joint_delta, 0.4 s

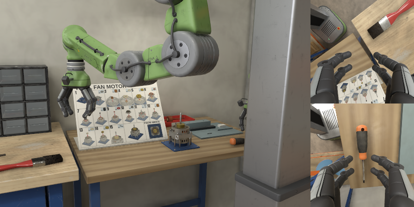R joints 45 -25 74 42 44 -116 6, 361 -443 64, 3 11 -99, 98 -22 0, 43, tips 18 -30 147, 18 29 148, -18 29 148, -18 -29 148. L joints 17 -12 77 48 121 146 -28, 491 323 206, 0 0 -100, 67 74 0, 52, tips 18 34 147, 18 -34 147, -18 -34 146, -18 34 146. Torso joints 845. Base. Camera -458 600 423, 83 -52 -19, -53 -85 1

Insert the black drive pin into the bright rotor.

R500500500500500500500583t500457499i500545499m500545499r500456500 L500500500500500500500501t500500500i500500500m500500500r500500500 B500500500
